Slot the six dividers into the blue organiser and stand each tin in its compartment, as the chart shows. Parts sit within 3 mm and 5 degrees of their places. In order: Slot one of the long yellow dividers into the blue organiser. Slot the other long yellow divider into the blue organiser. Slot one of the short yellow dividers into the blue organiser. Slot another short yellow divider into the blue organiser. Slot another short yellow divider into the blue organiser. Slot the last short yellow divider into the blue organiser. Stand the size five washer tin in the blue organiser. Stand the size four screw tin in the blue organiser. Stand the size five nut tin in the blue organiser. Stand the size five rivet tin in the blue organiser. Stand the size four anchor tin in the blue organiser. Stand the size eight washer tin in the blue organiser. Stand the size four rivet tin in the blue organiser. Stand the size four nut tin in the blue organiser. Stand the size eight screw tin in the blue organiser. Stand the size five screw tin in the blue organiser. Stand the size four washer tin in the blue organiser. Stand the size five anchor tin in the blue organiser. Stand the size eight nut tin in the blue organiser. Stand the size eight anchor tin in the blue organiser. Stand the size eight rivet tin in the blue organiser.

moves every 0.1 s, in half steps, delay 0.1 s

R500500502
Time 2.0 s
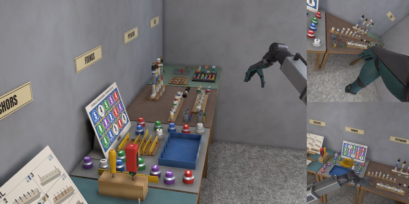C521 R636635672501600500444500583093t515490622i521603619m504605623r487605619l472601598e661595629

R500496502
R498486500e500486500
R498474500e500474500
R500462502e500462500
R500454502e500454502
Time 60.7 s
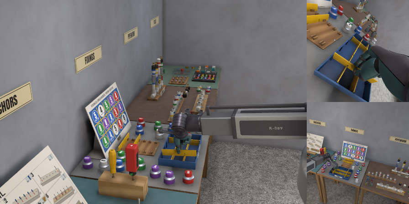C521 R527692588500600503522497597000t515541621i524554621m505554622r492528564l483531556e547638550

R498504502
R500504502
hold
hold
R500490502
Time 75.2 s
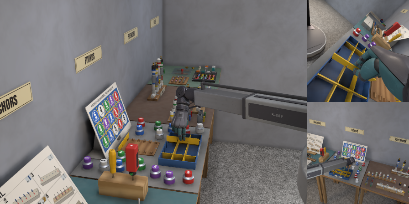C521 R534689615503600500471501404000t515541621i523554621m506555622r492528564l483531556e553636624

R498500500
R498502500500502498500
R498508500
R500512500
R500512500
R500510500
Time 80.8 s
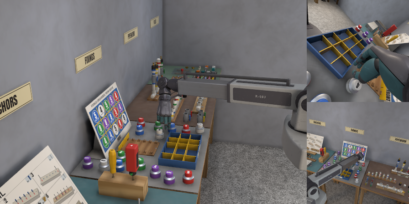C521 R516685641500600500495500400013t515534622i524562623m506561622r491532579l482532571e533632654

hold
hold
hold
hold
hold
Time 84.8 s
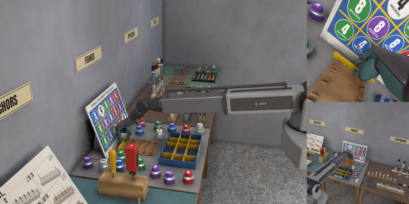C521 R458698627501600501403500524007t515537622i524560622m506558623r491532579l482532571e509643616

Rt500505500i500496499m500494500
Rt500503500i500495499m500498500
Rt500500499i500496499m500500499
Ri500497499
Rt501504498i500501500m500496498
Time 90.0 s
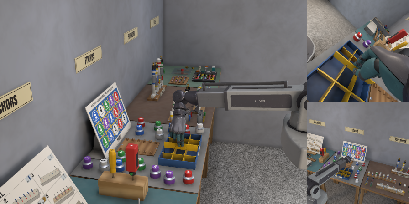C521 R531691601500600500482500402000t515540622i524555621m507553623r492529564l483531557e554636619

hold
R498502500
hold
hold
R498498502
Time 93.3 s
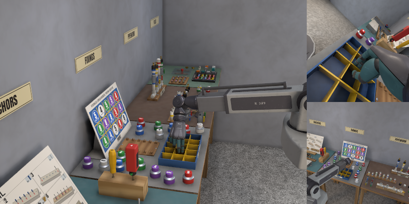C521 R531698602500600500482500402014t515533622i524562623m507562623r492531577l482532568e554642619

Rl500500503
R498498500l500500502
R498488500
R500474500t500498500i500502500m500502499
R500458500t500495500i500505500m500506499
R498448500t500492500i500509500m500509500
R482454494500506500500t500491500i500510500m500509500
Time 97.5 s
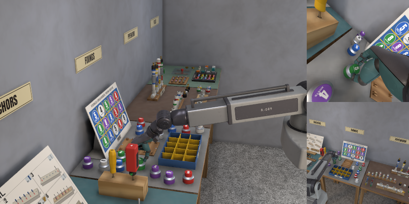C521 R481693572500600501403500525029t515525622i524568623m507570623r491531578l482532570e533638569

R500506502t501504498i499496499m499498499r500500499
Rt501511497i499494498m499497498r500499496l501500498
Rt502517495i499492498m499495497l502499496
Rt502516496r500499496
Rr500499496l502499496
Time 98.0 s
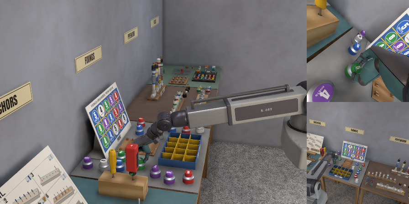C521 R481695572500600501403500525025t515527621i524567623m506568622r492531575l483531567e533640569

R498496500t502514496i499491498r500499496l501499496
R498488500m500494498r500499496l501499496
R498474502r500499496l501499496
R500452502i498491498r500499496l501500497
R500432502r500499496
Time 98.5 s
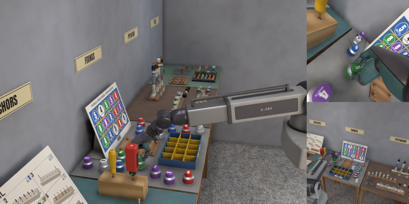C521 R481691572500600501403500525025t515528621i524567623m506568622r492529570l484530561e533637568

R506430509500498500500r500499496l500501499
R519444520500494500500
R538462541500484500500t501513496r500500496l500501499
R558476561500468498500
R571488575500454498500
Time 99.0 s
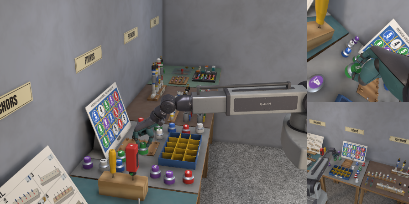C521 R486676578500600501401500516025t514528621i524567623m506568622r492528566l483531558e538624573

R577496580500448500500
R577500582500446500500
R577500580500446500500
R574502576500450498500
R569506573500454498500
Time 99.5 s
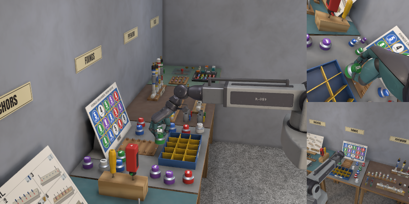C521 R507675599500600501405500468025t514528621i524567623m506568622r492528565l483531557e554623601

R558516561500466498500
R542526544500482498500
R524532526500492498500
R509530512
R501524504
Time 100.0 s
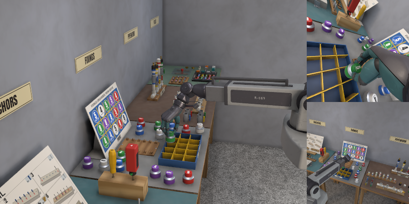C521 R519681611500600500414500449025t514528621i524567623m506568622r492528565l483531557e563627617

hold
hold
hold
R500502500500502498500
R500504502498504498500
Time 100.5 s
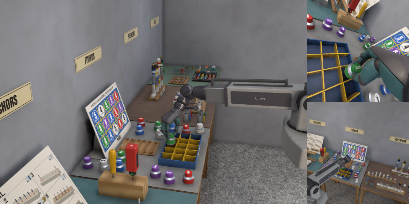C521 R519683612501600500414501449025t514528621i524567623m506568622r492528565l483531557e562629618

R500508502
R500510502
R500514500
R498518500
R498522500
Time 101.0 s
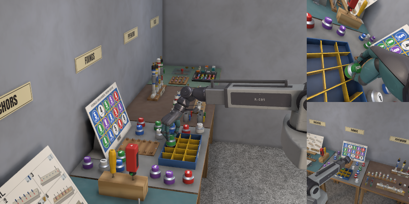C521 R519686612501600499413501450025t514528621i524567623m506568622r492528565l483531557e563631618

R498526502
R500528502
R500528500
R500520500
R498512500
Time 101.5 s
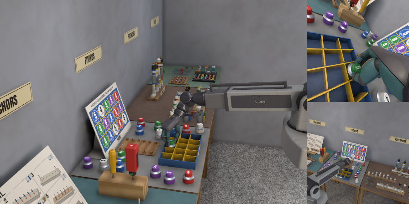C521 R519693612501600499413501450025t514528621i524567623m506568622r492528565l483531557e563637618

hold
Ri499490498m501495499r500501498
R500502502
hold
Rt501510498i498492499m500496499l501500500
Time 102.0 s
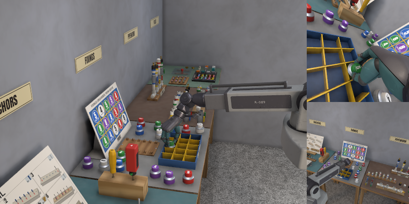C521 R519694612501600499413501450025t514528621i524567623m507568622r492529565l483531557e562638618

Rt500503499i499497499m500498499r500500499l501500500
R498500500t500499500i500500499m499500500r500499500l500500501
Ri500501500m500501500l500500501
Ri500501500m500501500
R500500502t500499500i500501500m500502500
R500498502t500497500i500503500m500503500r500501500
R500488500
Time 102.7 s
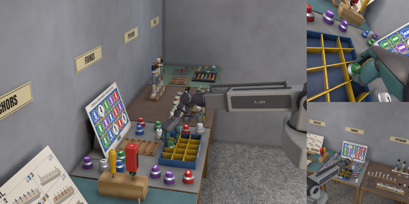C521 R519694612501600499413501450030t514525622i524569623m506570623r493528565l483531557e562638618

R498476500t500499500m500501500r500501502l500500502
R495466505t501499500i500502500m500501500r499500505l500499505
R491462516500502500500t501499500r499499506l499501507
R480470539500506500500r499500506
R467480564500514500500l500501504
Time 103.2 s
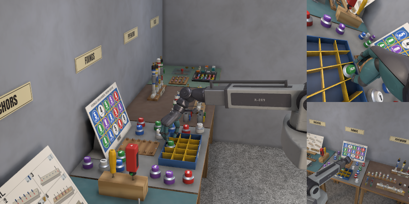C521 R518686614501600500413501451035t515523621i524573623m507573623r492528571l482531563e562633619

R456490581500524500500r500501503
R454496588500532500500r500501502l500501502
R452500592502536500500r500501502l500501502
R452500592502540500500r500502503l500501505
R452500592502540502500
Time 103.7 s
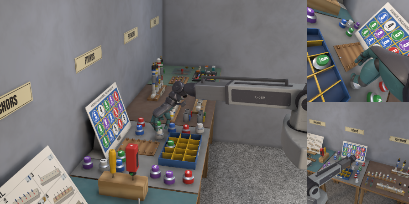C521 R506684636502600499403501475035t515523621i524573623m507573623r492530576l482532567e553630633

R452500590502540502500
R452500590502540502500
R454502590502540500500
R454502590502540500500
R452500590502540502500
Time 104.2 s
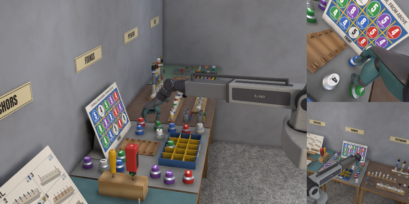C521 R493684660501600499401502512035t515523621i524573623m507573623r492531578l482533570e542631646

R452502590502538502500
R455506585502532500500
R461510576502522500500
R468516560502514502500
R481520537
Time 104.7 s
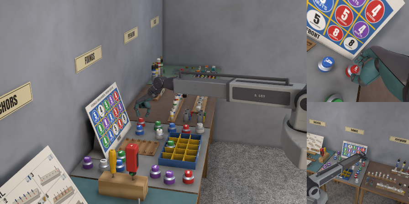C521 R481685683501600500408501539035t515523621i524573623m507573623r492531578l482533570e529632660

R491520516
R497512503
R500504500
hold
hold
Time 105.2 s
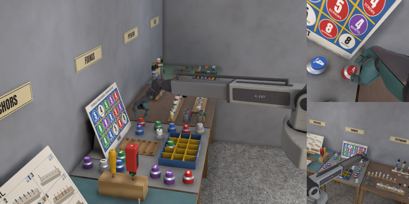C521 R479689686501600500409500541035t515523621i524573623m507573623r492531578l482533570e526635664

hold
hold
R498500498
hold
R500500498
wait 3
R498508500
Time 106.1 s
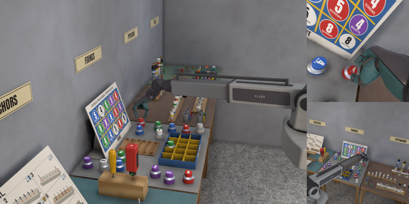C521 R479689686501600500409500541035t515523621i524573623m507573623r492531578l482533570e526635663

R498518500t500501500i500498500m500499500
R498524500t500504500i500495500m500496500
R500524500i500495500m500496500
R500518500t500500501i500494500m500496500
R500510500t500497500m500496500
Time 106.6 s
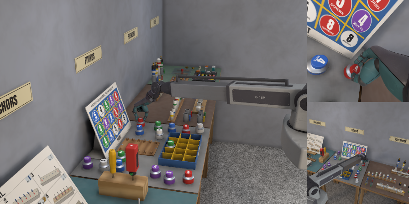C521 R479693686500600500409500541029t515525622i524569623m507570623r492531578l482533570e526639663

R500504500t501503500i499499500m500499500
R500502500t501510498i499497499m500498499r500499497l501499498
Rt501515496i499494498m499495498r500499496l501499496
Rt501514496i499492498m499493498r500499496l502499496
R500498500t501514496i499491498m500492497r500499496l502499496
